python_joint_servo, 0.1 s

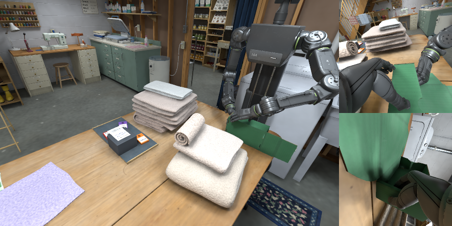R joints -9 7 -29 88 49 -19 -125, 428 8 48, 86 5 -50, -8 100 -3, 18, tips 14 27 104, 18 56 105, 4 58 105, -10 59 102, -22 57 92. L joints 50 35 -75 78 103 -56 -30, 454 69 144, -46 -17 -87, -44 90 5, 81, tips 12 8 103, 17 -88 104, 3 -90 105, -10 -90 103, -24 -88 85. Torso joints 844. Base. Camera 1342 330 654, -63 -59 -51, -70 71 3
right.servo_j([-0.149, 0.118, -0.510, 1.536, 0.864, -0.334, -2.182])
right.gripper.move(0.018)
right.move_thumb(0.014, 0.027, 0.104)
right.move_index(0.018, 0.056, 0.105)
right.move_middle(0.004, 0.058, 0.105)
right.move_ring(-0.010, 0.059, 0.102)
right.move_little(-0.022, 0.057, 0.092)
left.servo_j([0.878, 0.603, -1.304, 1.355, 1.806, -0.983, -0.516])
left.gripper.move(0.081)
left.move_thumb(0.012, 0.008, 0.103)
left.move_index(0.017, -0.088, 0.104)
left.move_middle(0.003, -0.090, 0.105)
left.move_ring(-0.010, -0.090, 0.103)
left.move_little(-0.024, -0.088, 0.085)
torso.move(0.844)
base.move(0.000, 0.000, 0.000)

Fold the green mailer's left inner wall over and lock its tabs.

right.servo_j([-0.141, 0.115, -0.508, 1.529, 0.865, -0.336, -2.180])
right.gripper.move(0.001)
right.move_thumb(0.016, 0.054, 0.092)
right.move_index(0.017, 0.041, 0.100)
right.move_middle(0.004, 0.050, 0.102)
right.move_ring(-0.010, 0.055, 0.101)
right.move_little(-0.023, 0.055, 0.092)
left.servo_j([0.877, 0.594, -1.317, 1.340, 1.793, -0.987, -0.510])
left.gripper.move(0.069)
left.move_thumb(0.011, 0.006, 0.103)
left.move_index(0.014, -0.075, 0.107)
